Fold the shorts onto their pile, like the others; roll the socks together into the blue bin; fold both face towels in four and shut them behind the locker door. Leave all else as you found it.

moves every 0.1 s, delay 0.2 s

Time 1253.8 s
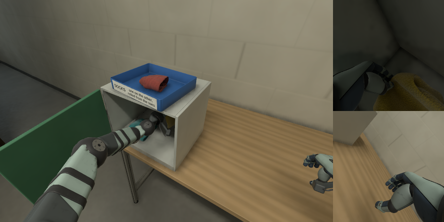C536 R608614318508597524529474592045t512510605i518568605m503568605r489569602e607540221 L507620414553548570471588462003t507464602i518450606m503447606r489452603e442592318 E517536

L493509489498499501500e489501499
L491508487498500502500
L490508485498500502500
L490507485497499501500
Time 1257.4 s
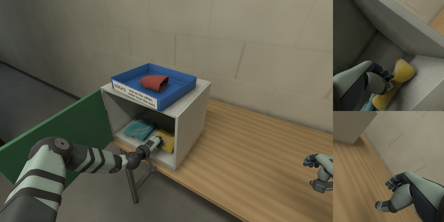C536 R608614318508597524529474592045t512510605i518568605m503568605r489569602e607540222 L489657383533579552457562434003t507465603i517451605m503448605r489453603e420587314 E517536

hold
L501499500
L502499502
L503500504
L503501505
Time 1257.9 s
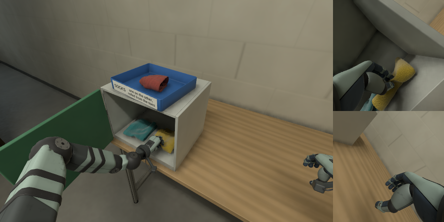C536 R608614318508597524529474592045t512510605i518568605m503568605r489569602e607540222 L489657384533579552457562434003t507465603i517451605m503448605r489453603e420587314 E517536

L502501504
L502501503
L502503503
L502504502
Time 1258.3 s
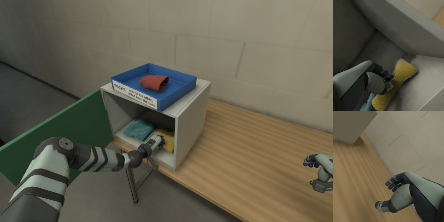C536 R608614318508597524529474592045t512510605i518568605m503568605r489569602e607540222 L490657386533579552457562434003t507465603i517451605m503448605r489453603e422588315 E517536

L500504501
L500503499
L500502499
hold
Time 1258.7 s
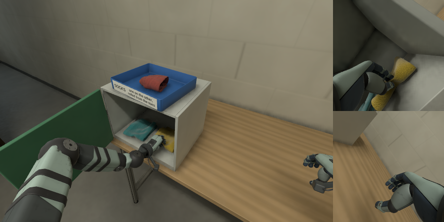C536 R608614318508597524529474592045t512510605i518568605m503568605r489569602e607540222 L491659387533579552457562434003t507465603i517451605m503448605r489453603e424589315 E517536

hold
Lt510467480
Lt509474487i499517492m500511496r501504498
Lt506491497i500507497m500506498r500500499
L499499499t506506502i501498500m500501500r500496500
L498498498i502500500m501503499r500497500
L498497497t506508501i501497500m501499499r500494500
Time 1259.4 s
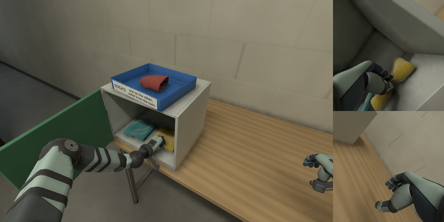C536 R608614319508597524529474592045t512510605i518568605m503568605r489569602e607540222 L491659387533579552457562434005t507467603i517451605m503448606r489452602e424590316 E517536

Lt505503500i500499500m500501499r500498500
L498497497t503506500i500496500m500497500r500496500
L498496497t501502500i500499500m500499501r500499500
L498496498t499503500i500496500m500495501r500496500
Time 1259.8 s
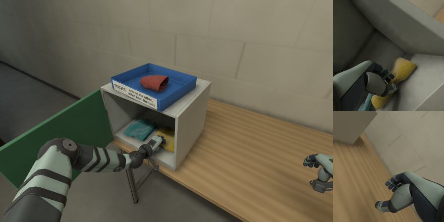C536 R608614318508597524529474592045t512510605i518568605m503568605r489569602e607540222 L491659386533579552457562434014t514474605i518448606m503448605r489447602e424589315 E517536

L498497498t498500500i500499500m500498500r500499500
L498498497t498503500i500496500m500495500r500496500
L499498497t499500500i499500500m500499500r500499500
L499497497t499503500i500496500m500496500r500496500
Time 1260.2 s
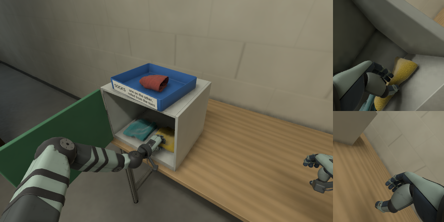C536 R608614318508597524529474592045t512510605i518568605m503568605r489569602e607540222 L490658385533579552457562434020t513477605i518445606m503445606r489445602e422588315 E517536

L498497497t500500499i500499500m500500499r500499500
L498497497t500504500i500496500m500497500r500496500
L498497497t500501500i500500499m500500499r500500499
L498497497t500504500i500497500m500496500r500497500
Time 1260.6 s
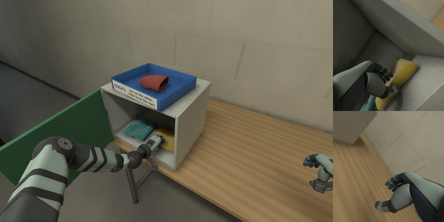C536 R608614318508597524529474592045t512510605i518568605m503568605r489569602e607540222 L489657384533579552457562434024t513479604i518442606m503442605r489442602e421587315 E517536

Lt500506500i500494500m500494500r500494500
L499499498t500509500i500490500m500490500r500491500
Lt500510500i500490500m500490500r500490500
Lt500507500
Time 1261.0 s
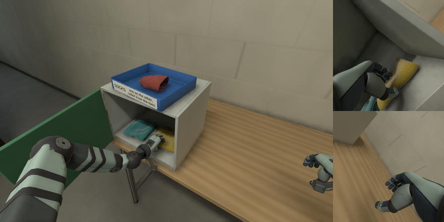C536 R608614318508597524529474592045t512510605i518568605m503568605r489569602e607540222 L489656384533579552457562434034t513484605i518438605m503437605r489437602e421586314 E517536

Lm500497500
hold
L499498499
L499496498
L499494497
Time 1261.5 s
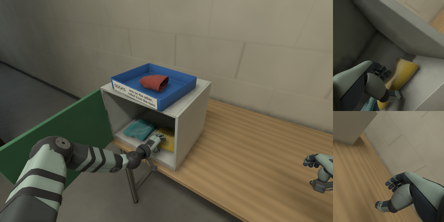C536 R608614318508597524529474592045t512510605i518568605m503568605r489569602e607540222 L489656384533579552457562434050t512492605i518429605m503429605r489429602e420586314 E517536

L498491496
L496487495
L495485493
L493482491t500498500i500501500r500502500
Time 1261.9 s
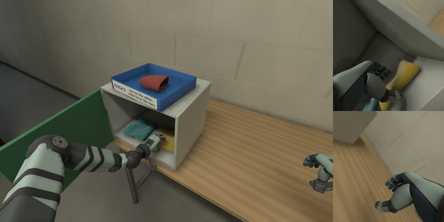C536 R608614318508597524529474592045t512510605i518568605m503568605r489569602e607540222 L489654383533579552457562434050t513492605i518429605m503429605r489429602e419585314 E517536

L489481488500499500500t500491499i500505500m500502500
L485479486t500499500i500501500m500501500r500501500
L482477485500498500500t500498500i500501500r500503500
L480476485500498500500t501489499i500507500m500504500r500504500e473489482
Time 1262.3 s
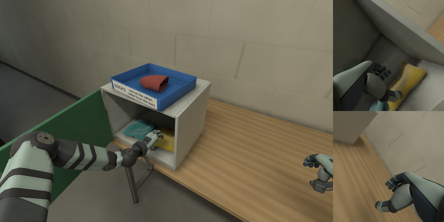C536 R608614318508597524529474592045t512510605i518568605m503568605r489569602e607540222 L486647379533579552458562434047t513490605i518431605m503430605r489430602e413579311 E517536

L480477486499498500500t500499500i500502500m500501500r500501500
L481476487499498500500t500498500i500504500m500504500r500503500
L482476488499498501500t499500500m500501500r500503500
L483478489499498501500t501489498i500507499m500503500r500505500
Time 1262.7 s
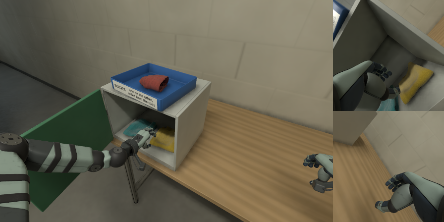C536 R608614318508597524529474592045t512510605i518568605m503568605r489569602e607540222 L477637374531579553460561432035t513482604i518436606m503433605r489433602e402574304 E517536

L485479490498498501500t500499500i500503500r500502500
L487483492498498501500t500500501i500502500m500505500r500503500
L490487494499498500500t500501500i500501500m500501500
L494492496t501490498i500506499m500502500
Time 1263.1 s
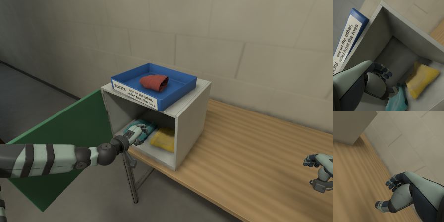C536 R608613319508597524529474592045t512510605i518568605m503568605r489569602e607540222 L470627369529580552461560430028t513478604i518440605m503435605r489437602e392570294 E517536

Lt500501500i500499500m500502500
Li500498500
L500499499
hold
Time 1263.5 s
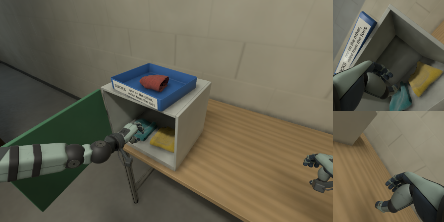C536 R609613319508597524529474592045t512510605i518568605m503568605r489569602e607540222 L467624368528581552462559429023t513476603i518443605m503438605r489439602e389570290 E517536

L501500501500500501500t500499500r500501500
L504503506499500501500t500493499i500503500m500501500
L507508512498501501500t500498500i500502500m500503500r500503500
L509512516498501501500t500494499i500503500m500502500
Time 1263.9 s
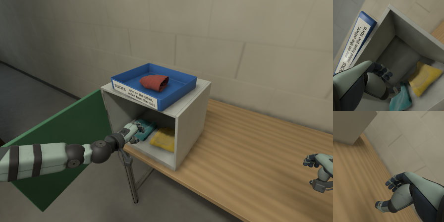C536 R609613319508597524529474592045t512510605i518568605m503568605r489569602e607540222 L468624368527581552462559429030t513482604i518439605m504439605r489439602e389570291 E517536

L512514520497501502500t501485496i499508498m500505499r500504500
L513515522497502502500t500499500i500502500m500502500
L514516523497502502500t500500501i500503500m500504500r500505500
L513516522496501502500i500498501m500500501
